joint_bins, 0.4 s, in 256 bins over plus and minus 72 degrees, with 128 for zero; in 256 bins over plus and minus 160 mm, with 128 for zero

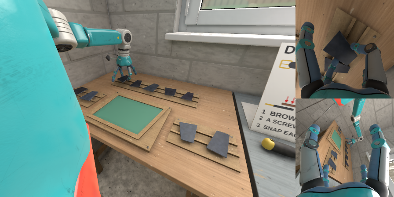R joints 19 27 -18 100 117 -85 2, 335 -90 206, -35 93 -7, 89 36 27, 126, tips 0 -73 123, 72 0 123, 0 72 123, -72 0 123. L joints 19 61 -8 61 -121 88 83, 389 660 40, -5 4 -100, -15 99 5, 43, tips 0 26 123, 81 0 119, 0 -30 123, -82 0 119. Torso joints 468. Base. Head 54 34. Camera 128 71 313, 49 67 -57, 81 -59 0

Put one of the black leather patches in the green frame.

128 128 128 128 128 128 128 255 128 128 128 128 128 128 128 128 128 128 128 128 106 137 129 167 126 112 93 57 128 128 128 128 128 128 128 128 128 128 128 128 129 128 128 128 128 128
